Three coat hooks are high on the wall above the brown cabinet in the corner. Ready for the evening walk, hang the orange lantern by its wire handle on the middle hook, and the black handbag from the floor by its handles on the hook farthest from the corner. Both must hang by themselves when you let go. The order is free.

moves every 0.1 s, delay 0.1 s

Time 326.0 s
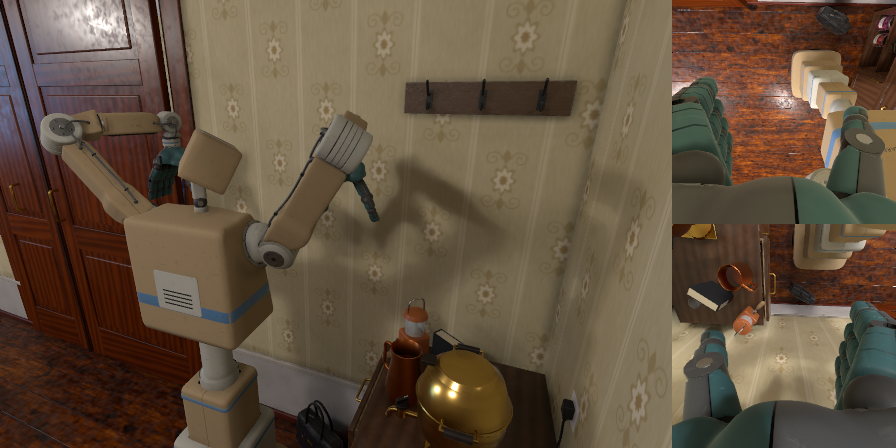C519 R508589531500600500407500536157t500404681i543593684m514593684r486593684l457593684e504526449 L349589591499600500593501463156t500597680i543407683m514407683r486407683l457407683e294529531

R500499498 L499499498
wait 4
R499500499
R498502503502499502500
R496507508503498505500
R494512514505498507500
R491516519507498510500
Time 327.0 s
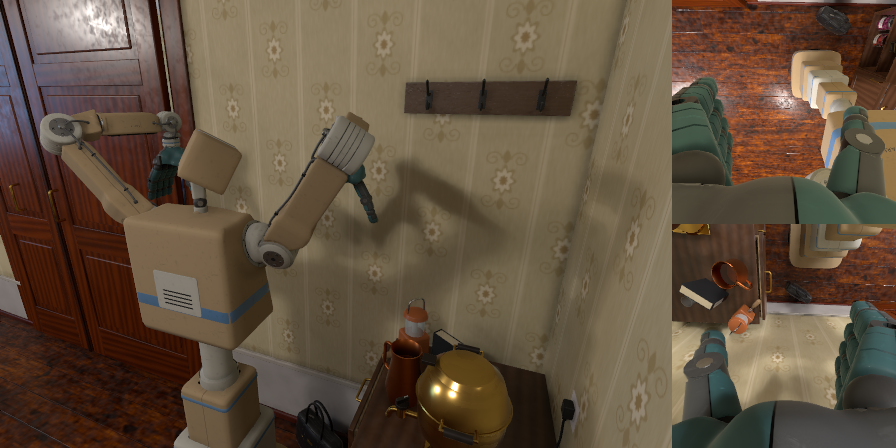C519 R507590533496600502406496535157t500404681i543593684m514593684r486593684l457593684e506526449 L349589591499600500593501463156t500597680i543407683m514407683r486407683l457407683e294529531

R488518524509497513500
R485520528511498515500
R483521532513499517500
R481520535515501519500
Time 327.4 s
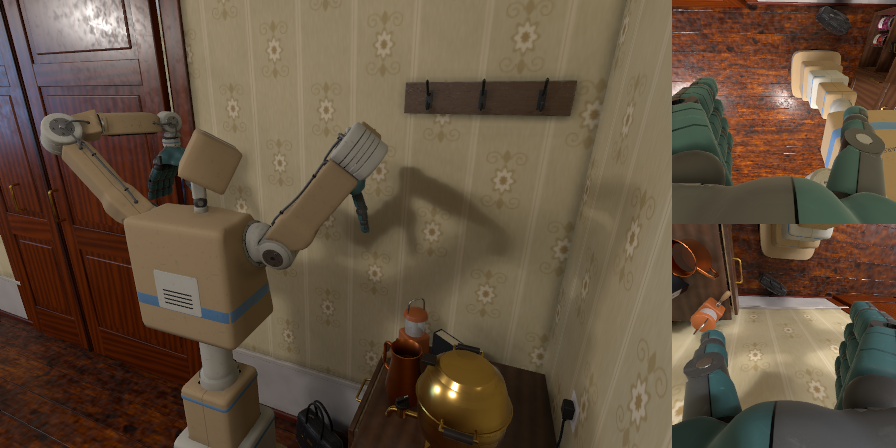C519 R502599544478597514408475530157t500404681i543593684m514593684r486593684l457593684e514531453 L349589591499600500593501463156t500597680i543407683m514407683r486407683l457407683e294529531

R481518537517503521500
R483516538518506522500
R487513538518509522500
R492510538517513523500
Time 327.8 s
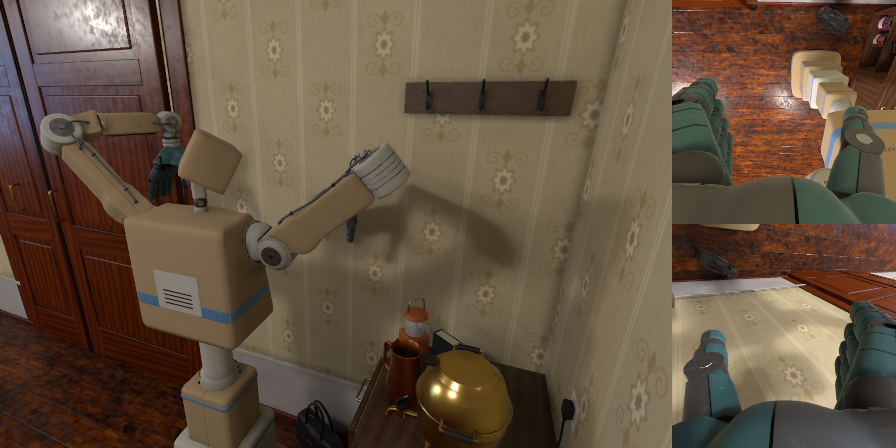C519 R494607562452580536422442523157t500404681i543593684m514593684r486593684l457593684e528544455 L349589591499600500593501463156t500597680i543407683m514407683r486407683l457407683e294529531

R500509537517516523500
R508510534515519522500e525548496
R517511529513523521500e518549494
R526515524511525519500e517550489
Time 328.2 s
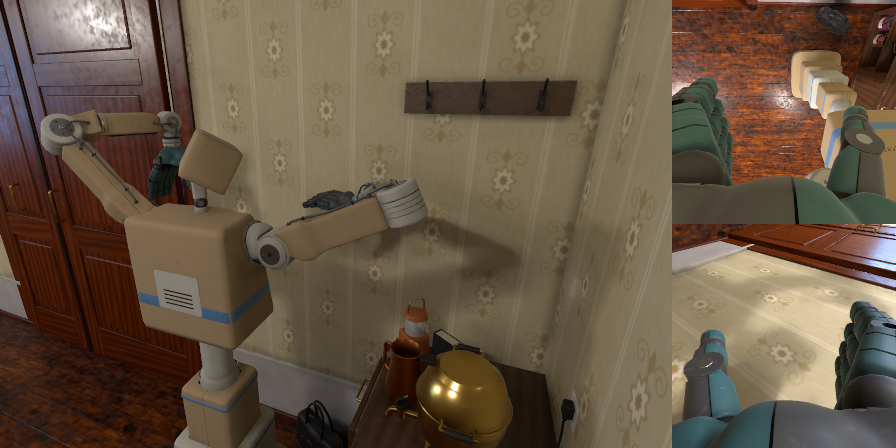C519 R494612579441549564452415521157t500404681i543593684m514593684r486593684l457593684e539563455 L350589591499600500593501463156t500597680i543407683m514407683r486407683l457407683e294529530

R532519517508527517500e511550487
R537525510505528516500e506548485
R540529503502527514500 L498499499
R540534495499526512500
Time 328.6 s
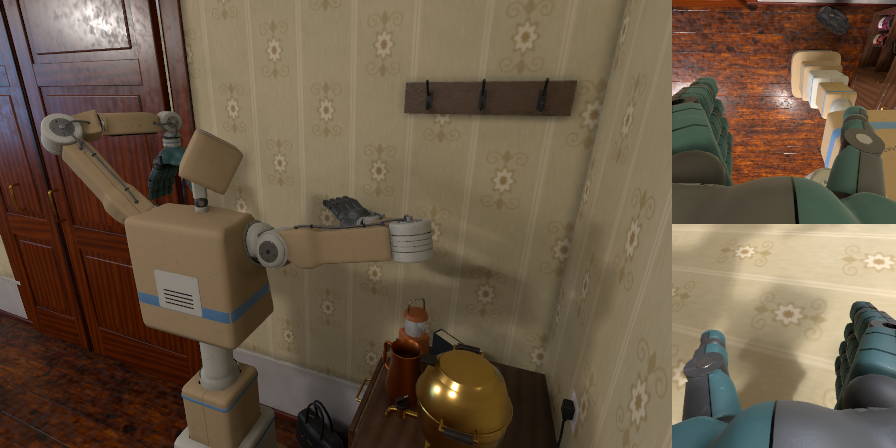C519 R508621588461525589486403521157t500404681i543593684m514593684r486593684l457593684e544585450 L350589591499600500593501463156t500597680i543407683m514407683r486407683l457407683e293529531

R538535489497525511500
R535537485495524510500
R529536482494521508500
R523533480494518506500
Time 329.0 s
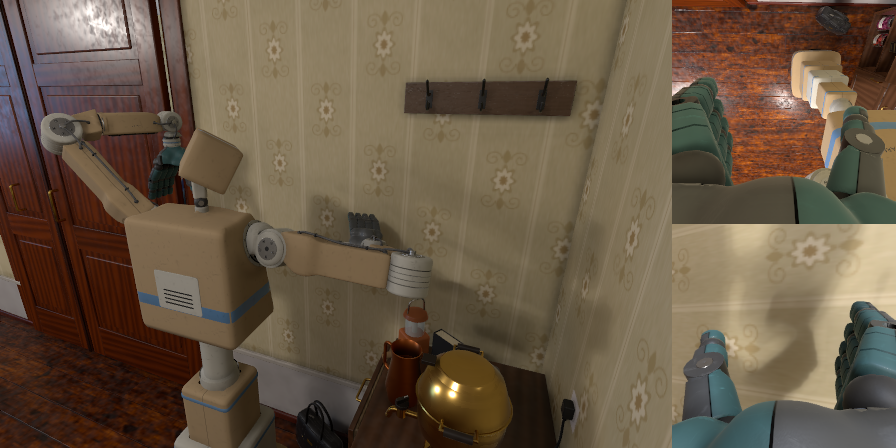C519 R526637586492524597512404525157t500404681i543593684m514593684r486593684l457593684e542603442 L350589591499600500593501463156t500597680i543407683m514407683r486407683l457407683e294529531

R519528480494515505500
R514522483495511504500
R509515487496508503500
R505509491497505502500
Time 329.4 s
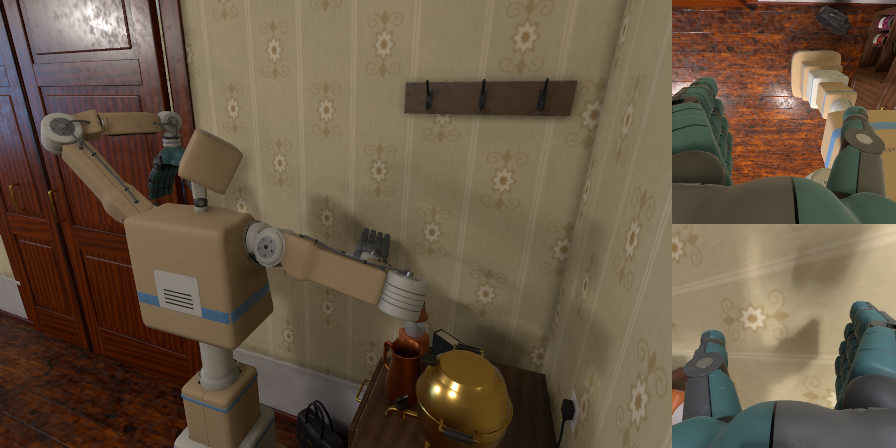C519 R535651578512531594527408527157t500404681i543593684m514593684r486593684l457593684e538612436 L350589591499600500593501463156t500597680i543407683m514407683r486407683l457407683e294528531

R501502495
R499498498499501500500
hold
hold
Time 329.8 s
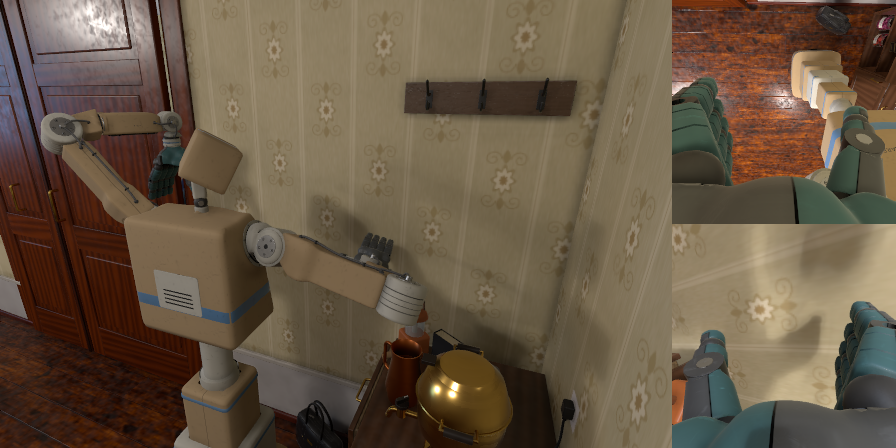C519 R537654576516534593530409529157t500404681i543593684m514593684r486593684l457593684e538613435 L350589591499600500593501463156t500597680i543407683m514407683r486407683l457407683e294528531

R499498498
hold
Rt500503500i500496500m500496500r500496500l500496500
R497499498499500501500t500509500i500491500m500491500r500491500l500491500
R494501497497499503500t500511500i500488500m500488500r500488500l500488500
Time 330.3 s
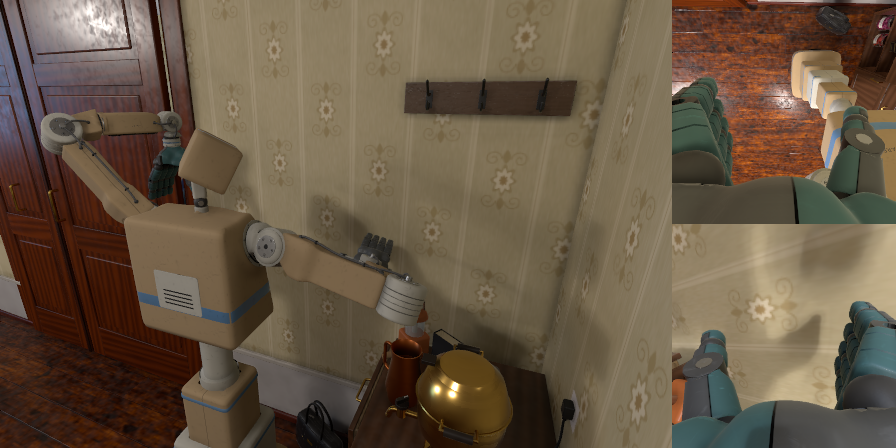C519 R537654576516535592530409529157t500406681i543591684m514591684r486591684l457591684e538613435 L350589591499600500593501463156t500597680i543407683m514407683r486407683l457407683e294528531

R489503496494499504500t500510500i500489500m500489500r500489500l500489500
R485507494492499506500t500510499i500489500m500489500r500489500l500489500
R479514492493499508500t500509499i500489500m500489500r500489500l500489500
R475520491494499509500t500509499i500490499m500490499r500490499l500490499
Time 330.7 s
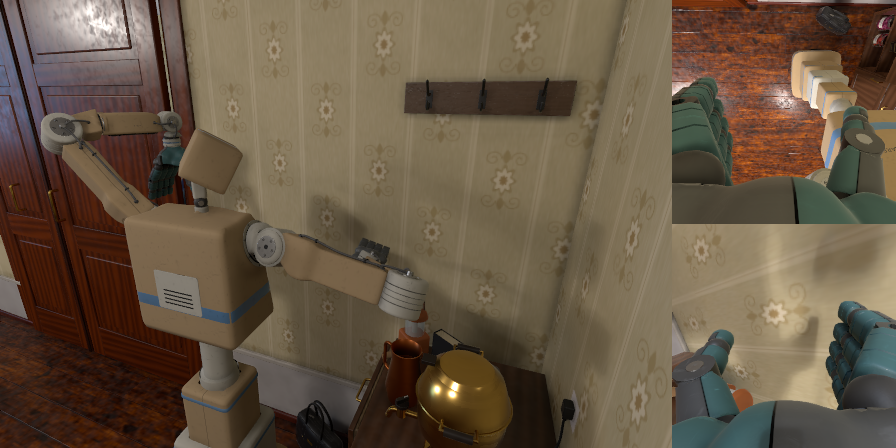C519 R532658575512544589537415537133t500418681i543576684m514576684r486576684l457576684e539610436 L350589591499600500593501463156t500597680i543407683m514407683r486407683l457407683e294528531

R473525491498501509500t500510499i500490499m500490499r500490499l500490499
R473527491501502508500t500511500i500489500m500489500r500489500l500489500
R476527493503504506500t500511500i500488500m500488500r500488500l500488500
R479525496503505505500t500511500i500487500m500487500r500487500l500487500
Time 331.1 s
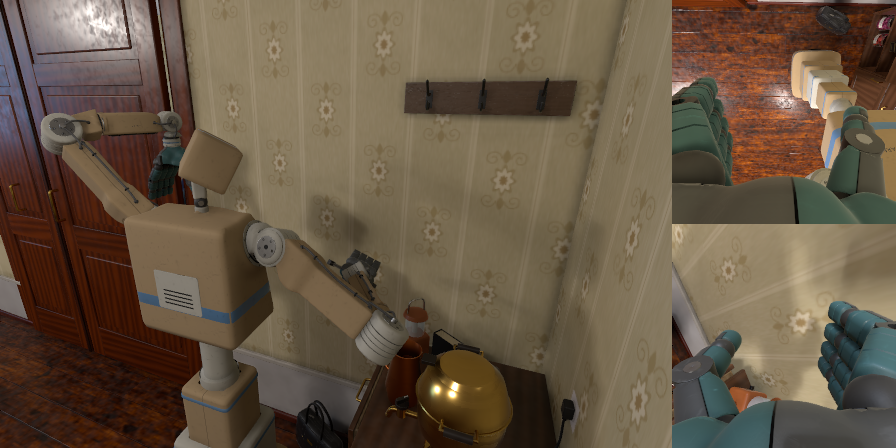C519 R521670571508546588548420537109t500429681i543564683m514564683r486564683l457564683e526636431 L350589591499600500593501463156t500597680i543407683m514407683r486407683l457407683e294529531

R480525498503506504500t500511500i500488500m500488500r500488500l500488500
R481527501502506504500t500511500i500495500m500495500r500495500l500495500
R480530502500507504500t500511500i500495500m500495500r500495500l500495500
R479533503498506504500t500503500i500498500m500498500r500498500l500498500
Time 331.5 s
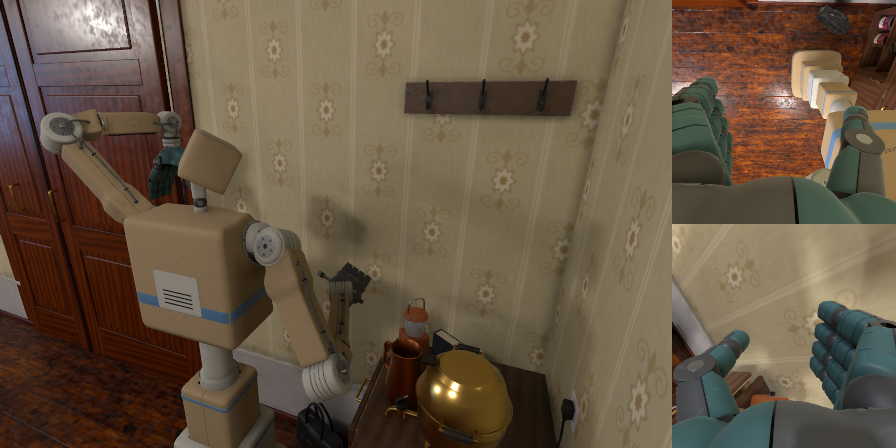C519 R512682572514543589555422529087t500440681i543552684m514552684r486552684l457552684e494666431 L349589591499600500593501463156t500597680i543407683m514407683r486407683l457407683e294528531

R478538506495504505500i500499500m500499500r500499500l500499500
R478542510493502506500t500504500i500498500m500498500r500498500l500498500
R480544513490500507500
R484546514488497508500
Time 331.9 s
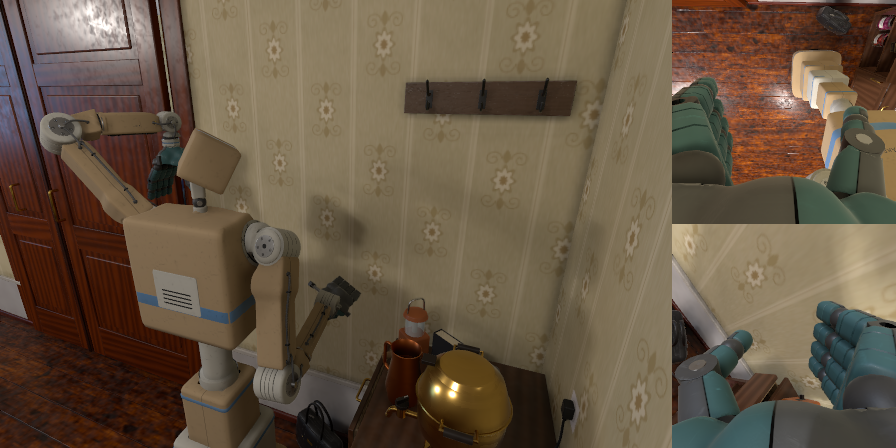C519 R503700576516550585563428531081t500444681i543550684m514550684r486550684l457550684e461680443 L349590591499600500593501463156t500597680i543407683m514407683r486407683l457407683e294528531

R487546515488495508500t500505500i500498500m500498500r500498500l500498500
R489546515487495509500t500514498i500493499m500493499r500493499l500493499
R489545517486495510500t500502500i500499500m500499500r500499500l500499500
R488544518486495510500i500501500m500501500r500501500l500501500
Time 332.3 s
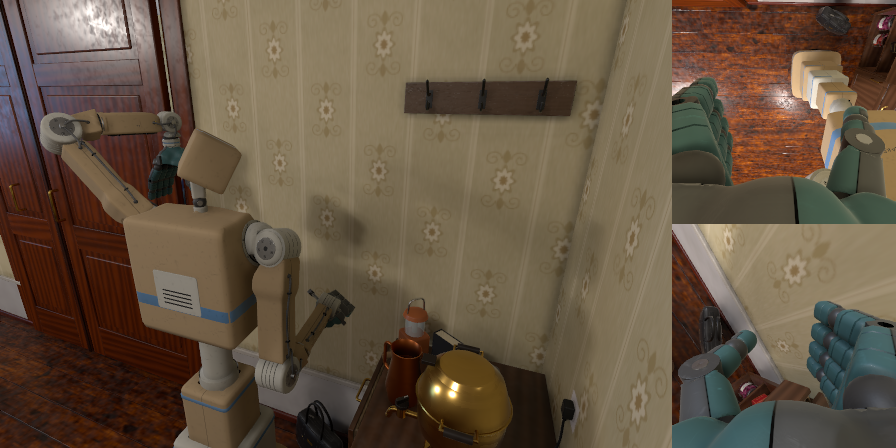C519 R496722583503567574568444547069t500451680i543546683m514546683r486546683l457546683e459684457 L349589591499600500593501463156t500597680i543407683m514407683r486407683l457407683e294528530

R486544518487496509500
R483542518487497508500t500497500i500502500m500502500r500502500l500502500
R480539517487498505500
R478534515488500503500
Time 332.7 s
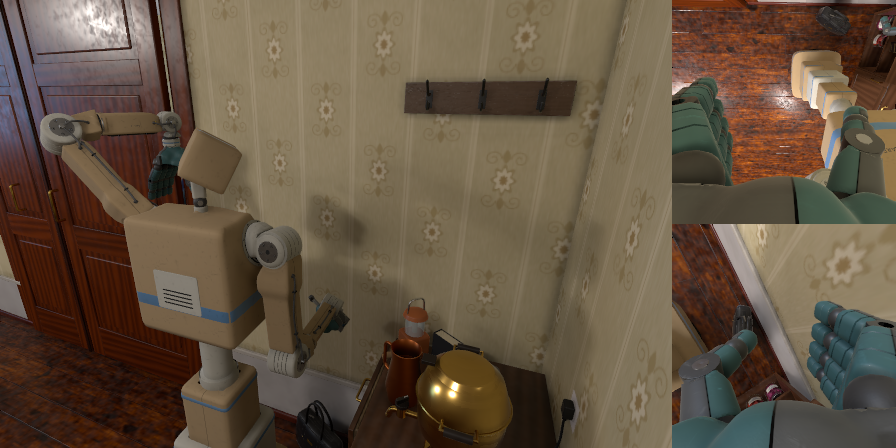C519 R489742592490580559571465561073t500449680i543548683m514548683r486548683l457548683e464686474 L349590591499600500593501463156t500597680i543407683m514407683r486407683l457407683e294529531

R479528513491501501500
R482520510494501500500
R487512505496500499500
R493506502497500499500
